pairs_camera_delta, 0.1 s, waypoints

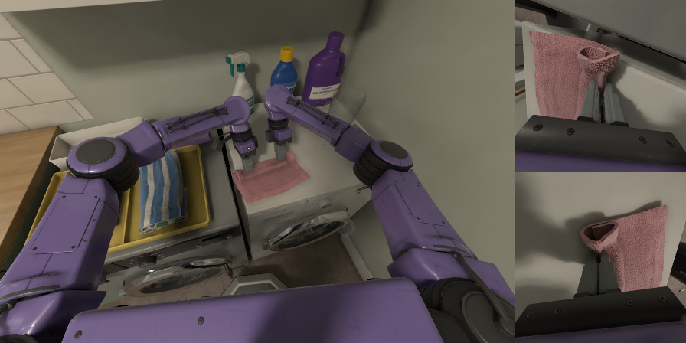R 87 -58 699, 13 78 62, 40 53 -75, 6. L -33 -13 669, 13 77 62, -40 -53 75, 9. Base. Head -5 55. Camera 561, 0 -57 -82

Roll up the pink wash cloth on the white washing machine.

R: position x=+3 y=-7 z=-13 rotation rx=+10.0 ry=-3.9 rz=+2.8 grip=+1 | L: position x=+0 y=-7 z=-15 rotation rx=+10.0 ry=-3.9 rz=+2.7 grip=-4 | base forward=+0 left=+0 turn_left=+0.1 | head pan=-0.9 tilt=-0.4
